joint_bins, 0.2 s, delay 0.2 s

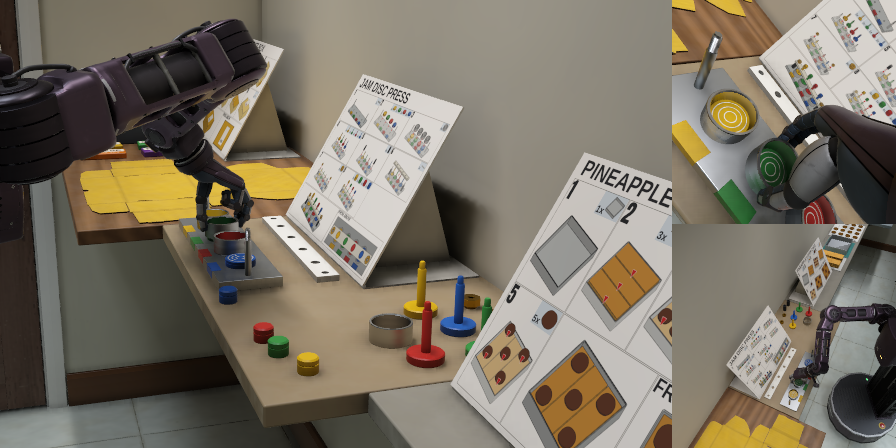R joints 103 1 -121 86 67 -69 110, 550 65 47, 0 0 -100, 96 -26 0, 49, tips 12 7 105, 20 69 105, 6 69 105, -9 36 47, -18 35 43. Torso joints 578. Base. Camera -443 -1050 463, 73 63 -27, 66 -75 1

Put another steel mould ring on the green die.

128 128 128 129 128 128 128 113 126 109 130 128 136 130 128 136 130 128 128 128 128 128 128 128 128 128 128
